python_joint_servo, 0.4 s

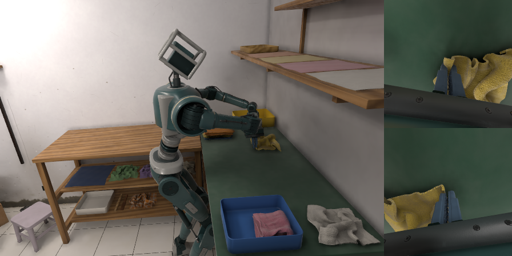R joints 73 -4 -92 59 -109 80 -12, 503 68 32, 7 -2 -100, -97 22 -8, 4. L joints 80 33 -101 67 89 -67 -90, 575 220 32, 7 -5 -100, 81 -58 9, 4. Torso joints 389. Base. Camera -157 -1207 723, 19 91 -36, 97 -23 -7
right.servo_j([1.272, -0.074, -1.605, 1.028, -1.900, 1.398, -0.210])
right.gripper.move(0.004)
left.servo_j([1.395, 0.571, -1.757, 1.170, 1.545, -1.167, -1.576])
left.gripper.move(0.004)
torso.move(0.389)
base.move(0.000, 0.000, 0.000)

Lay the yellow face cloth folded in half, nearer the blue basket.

right.servo_j([1.322, -0.042, -1.569, 1.101, -1.868, 1.469, -0.106])
right.gripper.move(0.006)
left.servo_j([1.449, 0.605, -1.736, 1.237, 1.552, -1.238, -1.462])
left.gripper.move(0.000)
